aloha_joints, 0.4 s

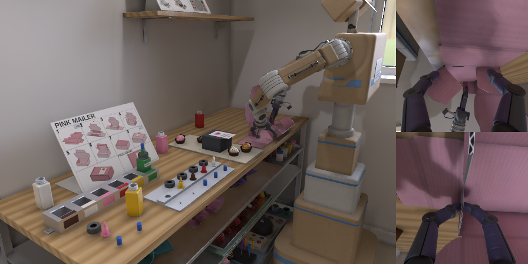R joints 77 5 -106 80 -65 -25 71, 421 -86 45, 26 2 -97, -6 100 0, 0, tips 0 -8 145, 0 5 146. L joints 58 52 -100 97 -22 8 -44, 354 170 37, 14 -69 -71, 98 20 -1, 92, tips 0 56 146, 0 -53 147. Torso joints 574. Base. Camera -286 1677 578, 56 -77 -31, -81 -58 -1
[1.005, 0.906, -1.740, 1.686, -0.385, 0.131, -0.772, 0.73, 0.000, 0.056, 0.146, 0.000, -0.053, 0.147, 1.347, 0.084, -1.858, 1.399, -1.139, -0.429, 1.232, 0.00, 0.000, -0.008, 0.145, 0.000, 0.005, 0.146, 0.574, 0.000, 0.000, 0.000]

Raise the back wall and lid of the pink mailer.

[0.952, 0.789, -1.737, 1.584, -0.344, 0.098, -0.780, 1.00, 0.000, 0.097, 0.130, 0.000, -0.097, 0.132, 1.343, 0.080, -1.861, 1.387, -1.135, -0.423, 1.223, 0.00, 0.000, 0.012, 0.134, 0.000, -0.022, 0.129, 0.574, 0.000, 0.000, 0.000]
